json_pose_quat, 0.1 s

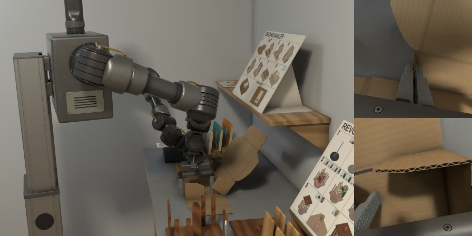R 464 -41 13, 2 0 -100, -98 19 -2, 109. L 588 122 69, 78 -15 -60, -19 -98 0, 3. Base. Camera -111 -1597 711, 30 93 -23, 95 -31 -3
{"right": {"position": [0.464, -0.041, 0.013], "rotation": [0.007, -0.635, 0.773, -0.009], "gripper": 0.109}, "left": {"position": [0.588, 0.122, 0.069], "rotation": [0.042, 0.891, -0.086, 0.444], "gripper": 0.003}, "base": [0.000, 0.000, 0.000]}

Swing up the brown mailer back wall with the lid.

{"right": {"position": [0.463, -0.042, 0.002], "rotation": [-0.007, -0.632, 0.775, 0.005], "gripper": 0.108}, "left": {"position": [0.570, 0.123, 0.058], "rotation": [0.039, 0.922, -0.097, 0.374], "gripper": 0.000}}
